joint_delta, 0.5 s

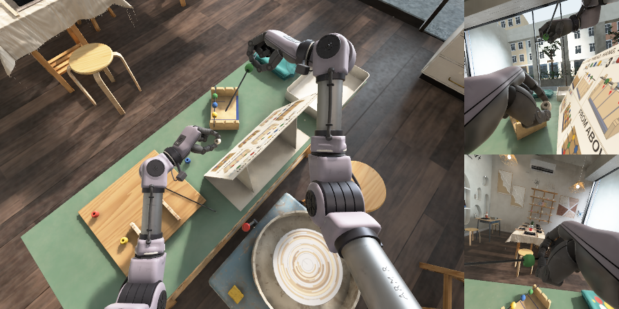R joints 52 -3 70 54 -72 -19, 722 -53 354, 10 66 -74, 75 44 49, 0, tips 15 38 109, 21 50 110, 5 44 67, -12 41 60, -27 39 54. L joints 11 -3 95 64 -50 -32, 585 56 155, 30 -74 -60, -77 18 -61, 8, tips 15 -28 124, 21 -58 126, 5 -44 63, -12 -42 56, -28 -40 51. Torso joints 555. Base. Head 0 65. Camera 221 0 806, 43 0 -90, 0 -100 0

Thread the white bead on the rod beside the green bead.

R500500500500500500500t503504499i500496498m500500500r500500500l500500500 L476527545778535253492t502488497i499511496m500500500r500500500l500500500 B500500500
